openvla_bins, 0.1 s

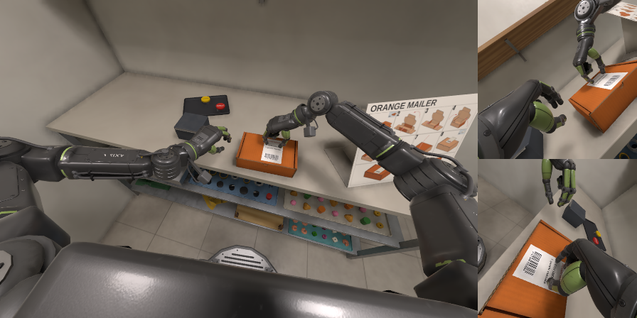R 136 -60 624, 1 59 81, -95 -26 19, 23, tips 15 20 124, 15 74 125, 7 43 74, -10 40 66, -21 39 59. L -53 -55 571, 35 9 93, -47 88 10, 20, tips 15 -29 124, 24 -64 125, 6 -65 125, -10 -40 66, -22 -39 60. Base. Head 8 54. Camera 1412, 0 -59 -81

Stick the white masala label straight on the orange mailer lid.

128 128 128 128 128 128 62 128 128 128 128 128 128 128 128 128 128 128 128 128 128 128 128 128 128 128 128 128 55 128 128 128 128 128 128 128 128 128 128 128 128 128 128 128 128 128 128 128 128
